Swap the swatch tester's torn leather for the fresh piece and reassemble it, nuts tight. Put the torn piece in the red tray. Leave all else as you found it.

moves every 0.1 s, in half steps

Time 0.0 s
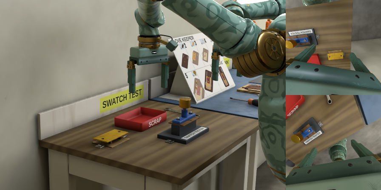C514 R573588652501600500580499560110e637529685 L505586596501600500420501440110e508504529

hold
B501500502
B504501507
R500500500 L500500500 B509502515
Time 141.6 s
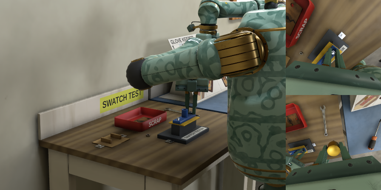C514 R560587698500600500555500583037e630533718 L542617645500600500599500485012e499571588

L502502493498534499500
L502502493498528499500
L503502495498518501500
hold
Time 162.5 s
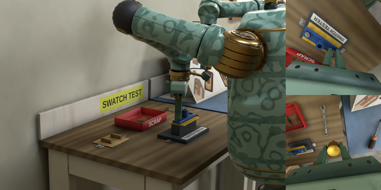C514 R560587698500600500555500583037e630533718 L530617626500600499478499402012e490529576

L499500498500580500500
L499500498500600500500
L499500498498608501500
L499500498498614501500
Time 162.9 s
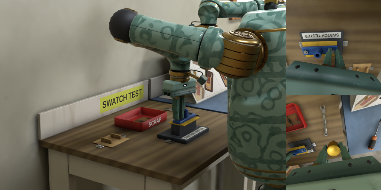C514 R560587698500600500555500583037e630533718 L530617626500600500419500442012e488535574

L499500498498614501500e488538489
L499500498498614501500
L499500498498614501500
L501500498498614501500
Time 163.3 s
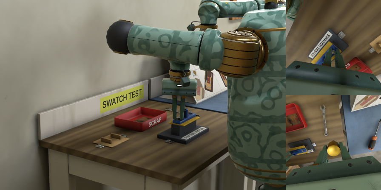C514 R560587698500600500555500583037e630533718 L530617626500600500402500521012e486542572

L501500498498616501500e493538492
L501500498498614501500
L501500498500614500500
L501500498500612500500
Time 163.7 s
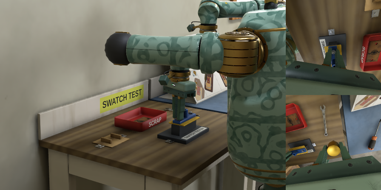C514 R560587698500600500555500583037e630533718 L530617626500600500450500586012e485550571

L501500498498614501500
L501500498498614501500e501538496
L501500496498614501500
L501500496498614501500
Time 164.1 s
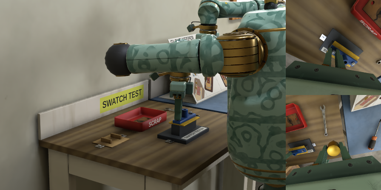C514 R560587698500600500555500583037e630533718 L530617626500600500530500595012e485557570

L501500496498614501500
L501500496498614501500
L501500496498614501500e507538496
L501500496498612501500
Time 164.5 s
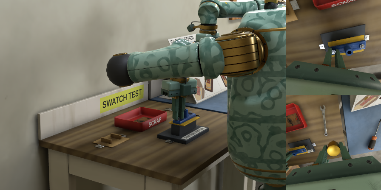C514 R560587698500600499555500583037e630533718 L530617627500600500591500542012e486564569

L501500496498614501500
L501500496498614501500
L501500496498610501500e510536499
L500500494498594501500
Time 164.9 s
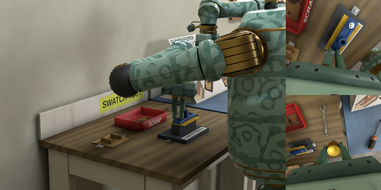C514 R560587698500600499555500583037e630533718 L530617627500600500594500465012e488572568

L500500494498572501500
L500500494498542501500
hold
hold
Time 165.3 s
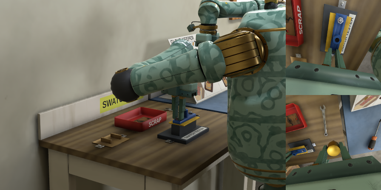C514 R560587698500600500555500583037e630533718 L530617627500600500581500442012e489575568

hold
L498500494498490501510
L498500494498476501509
L501500498500446500500
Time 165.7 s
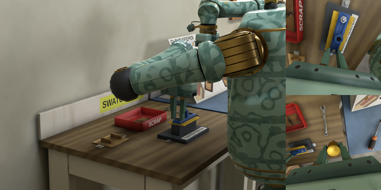C514 R560587698500600500555500584037e630533718 L530617626500600500588500452021e489574568

L502500501500418500500e493476504
L502498499500400500500
L500498500500390500500
L499498498500388500500e492466502
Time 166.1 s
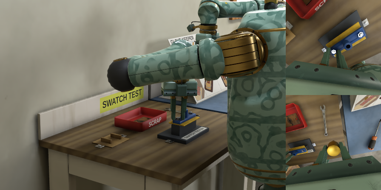C514 R560587698500600500555500583037e630533718 L530617626500600499597500523021e487567569

L502498499500384500500
L502498499502386501500
L500498500502386501500
L499498498500386500500e497470503
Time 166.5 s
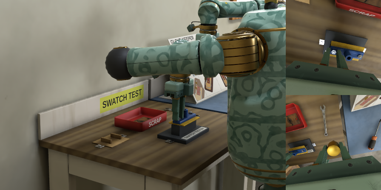C514 R560587698500600500555500583037e630533718 L530617626500600500549500587021e485560569

L502498499500386500500
L502498499502384499500
L502500499502386499500
L499500498500388500500
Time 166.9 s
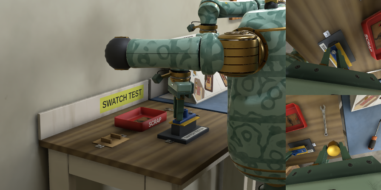C514 R560587698500600500555500583037e630533718 L530617626500600500467500595021e485553570

L500498500500386500500e500470506
L502498499502386499500
L502498499502386499500
L500498500500388500500
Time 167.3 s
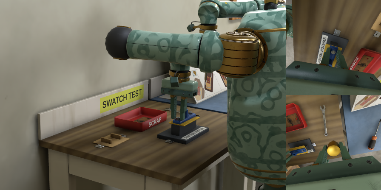C514 R560587698500600500555500583037e630533718 L530617626500600500408500540021e485546571

L502498499500388500500
L502498499502386499500
L501498498502386499500e506472505
L499500498502386499500
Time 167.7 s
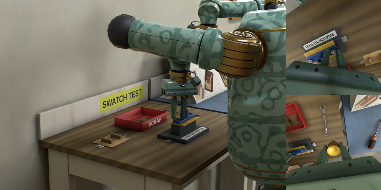C514 R560587698500600500555500583037e630533718 L530617626500600500409499459021e487539573

L499500498500386500500
L502498499500386500500
L502498499502390499500
L502498499502406499500
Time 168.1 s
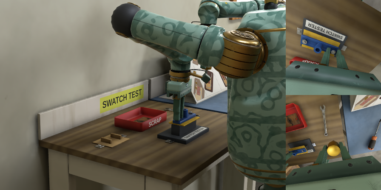C514 R560587698500600500555500583037e630533718 L530617626500600500466499406021e489531575

L500498500502430499500
L500498500500460500500
L502498499500486500500
L501500498
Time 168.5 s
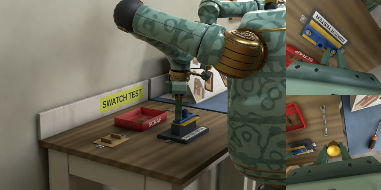C514 R560587698500600500555500583037e630533718 L530617626500600499491499400021e491528576

hold
L499500498500502500479
L500498500500510500500
L501498498500524500500
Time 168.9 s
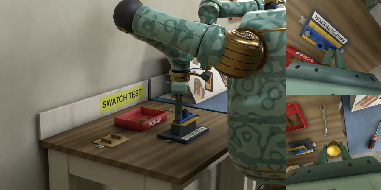C514 R560587698500600500555500583037e630533718 L530617626500600500486500401012e490528576

L501498498500552500500
L501498498500580500500e486534489
L501498498498600501500
L501498498498610501500
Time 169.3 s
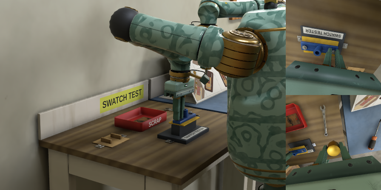C514 R560587698500600500555500583037e630533718 L530617626500600500432500427012e488534574

L501500498498612501500
L499500498498612501500
L499500498498614501500
L501500498498614501500
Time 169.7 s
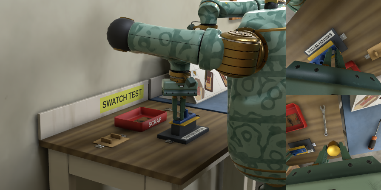C514 R560587698500600500555500583037e630533718 L530617626500600500400500501012e486540573

L501500498498614501500e494538493
L501500498498614501500
L501500498498616501500
L501500498498614501500
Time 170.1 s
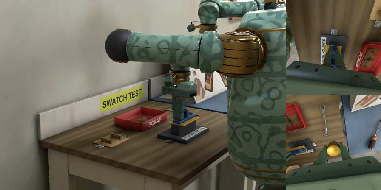C514 R560587698500600500555500583037e630533718 L530617626500600500433500574012e485548571

L501500498498614501500
L501500496498612501500e500538494
L501500496498614501500
L501500496498614501500
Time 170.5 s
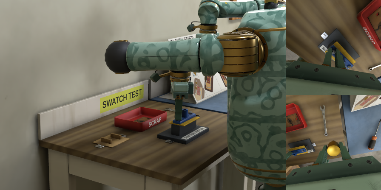C514 R560587698500600500555500583037e630533718 L530617626500600500509500600012e485555570

L501500496498616501500
L501500496498614501500e503534495
L501500496498614501500
L501500496498614501500
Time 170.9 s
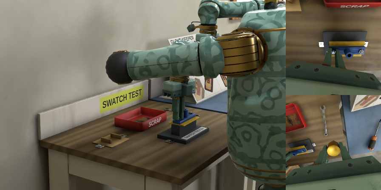C514 R560587698500600499555500583037e630533718 L530617627500600500580500560012e486562569

L501500496498614501500e508536500
L501500496498614501500
L501500496498614501500
L501500496498610501500e512534499
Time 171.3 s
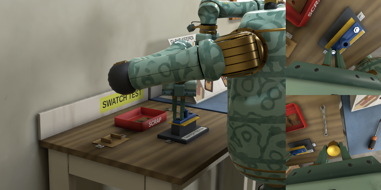C514 R560587698500600500555500583037e630533718 L530617627501600500598500482012e487570568

L501500496498594501500
L501500496499572502500
L501500496499540502500
L499500496498514501500
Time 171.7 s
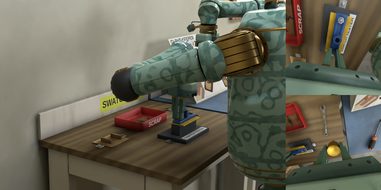C514 R560587698500600500555500583037e630533718 L530617627500600500582500442012e489574568

hold
hold
L501500496498490501510
L501500496500476500509
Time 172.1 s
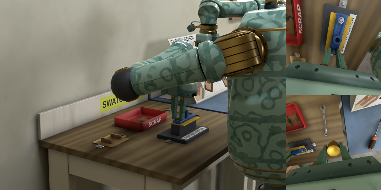C514 R560587698500600500555500583037e630533718 L530617626500600500584500445022e489574568

L499500496500446500500
L499498498500418500500e492476502
L502498499500398500500
L502500499500390500500
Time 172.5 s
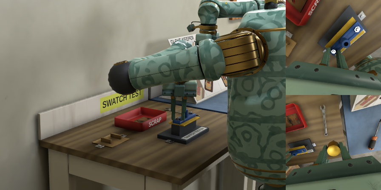C514 R560587698500600500555500583037e630533718 L530617626500600500600500503021e487570568

L500498500500388500500
L500498500500386500500e493468504
L500498500501386502500
L501500498502386501500
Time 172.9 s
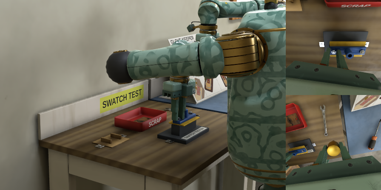C514 R560587698500600500555500583037e630533718 L530617626499600499565501576021e486562569

L501498498502386499500
L501498498502386499500e497470503
L500498500500386500500
L500498500500384500500
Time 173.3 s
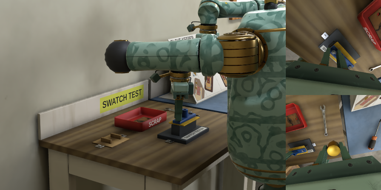C514 R560587698500600500555500583037e630533718 L530617626500600499488501599021e485555570

L500498500500386500500
L502498499502386499500
L502498499502386499500e501472504
L502498499502386499500
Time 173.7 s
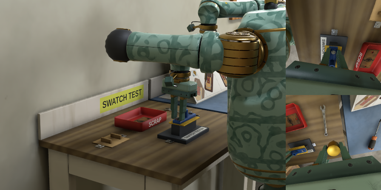C514 R560587698500600500555500583037e630533718 L530617626500600500418500557021e485548571

L502500499500388500500
L502500499500388500500
L500498500502384499500
L499498498502384499500e506472505
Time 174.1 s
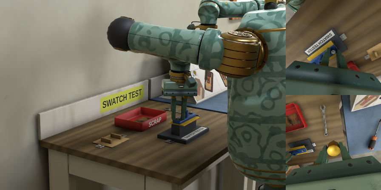C514 R560587698500600500555500583037e630533718 L530617626499600500402499479021e486540573

L501498498502386499500
L502498499502386499500
L500498500502388499500
L500498500499390498500
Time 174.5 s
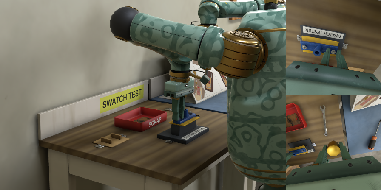C514 R560587698500600500555500583037e630533718 L530617626500600500450500414021e488533575

L502500499499406498500
L502500499500430500500
L501498498500460500500
hold
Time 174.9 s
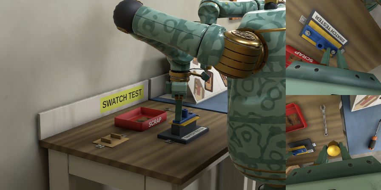C514 R560587698500600500555500583037e630533718 L530617626500600499491499400021e490528576

hold
hold
L500500500501510502479
L500500500501522502500
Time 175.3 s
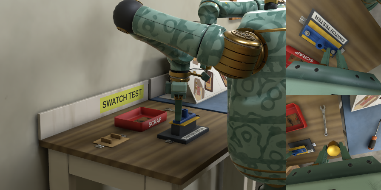C514 R560587698500600500555500583037e630533718 L530617626499600499486499401013e490528576

L502500499500548500500
L501498498499574498500
L501500498500592500500e486536489
L501500498500600500500
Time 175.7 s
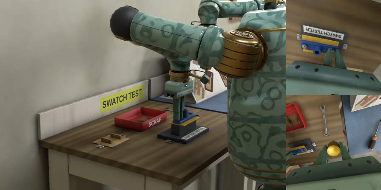C514 R560587698500600500555500583037e630533718 L530617626500600500436500423012e488533575

L501500498500604500500
L501500498498604501500
L501500498498606501500
L501500498498606501500
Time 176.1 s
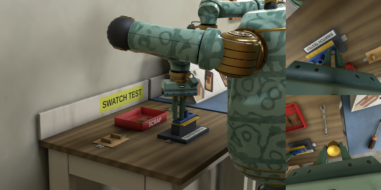C514 R560587698500600500555500583037e630533718 L530617626500600500401500489012e486540573

L501500498498604501500e494536493
L501500498498604501500
L501500498498604501500
L501500498498604501500
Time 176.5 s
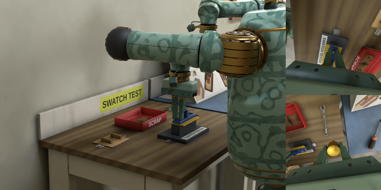C514 R560587698500600500555500583037e630533718 L530617626500600500420500561012e485547571

L501500498498604501500
L501500496498604501500e498536494
L501500496498606501500
L501500496498604501500
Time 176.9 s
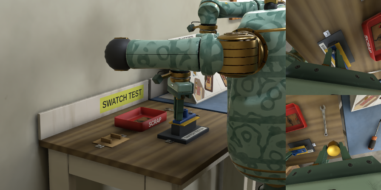C514 R560587698500600499555500583037e630533718 L530617626500600500484500599012e485554570

L501500496498606501500
L501500496498606501500
L501500496498606501500
L501500496498606501500e505536496
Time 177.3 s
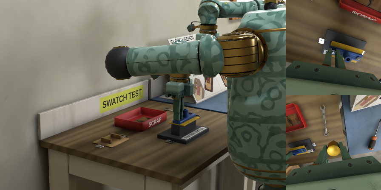C514 R560587698500600500555500583037e630533718 L530617627500600500557500582012e485559569

L501500496498606501500
L501500496498604501500
L501500496498598501500
L501500496498588501500
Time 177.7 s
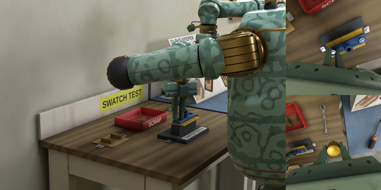C514 R560587698500600500555500583037e630533718 L530617627500600500597500523012e486566568

L501500496498572501500e508524500
L501500496498556501500
L501500496498544501500
L501500496498538501500
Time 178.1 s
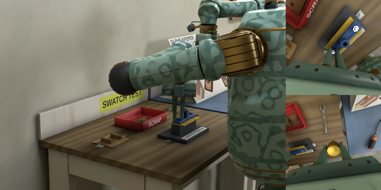C514 R560587698500600500555500583037e630533718 L530617627500600500599500485012e488570568

L501500496498532501500
L501500496498528501500
L501500496500518500500
hold
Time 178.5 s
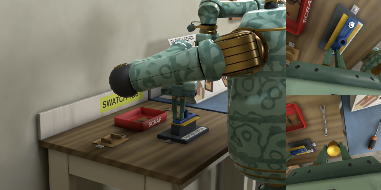C514 R560587698500600500555500583037e630533718 L530617627500600500596500471012e488571568

hold
L501500496498502501518
hold
L499500498
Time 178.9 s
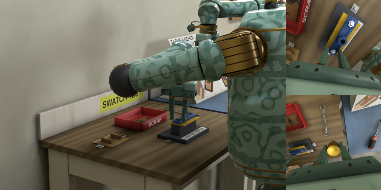C514 R560587698500600500555500583037e630533718 L530617626500600499595500470030e488571568

hold
R499498498 L500496500
R495500485 L501484498
R488502466 L499468496
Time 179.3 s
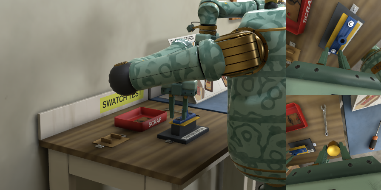C514 R560587696500600500555500583037e629533718 L530615626500600499595500470030e488570568

R475506436 L485446484500494500500
R466510412 L468430468500486500500
R460514399 L447434447502478499500e468444434
R458514393 L432446432500470500500e470458411
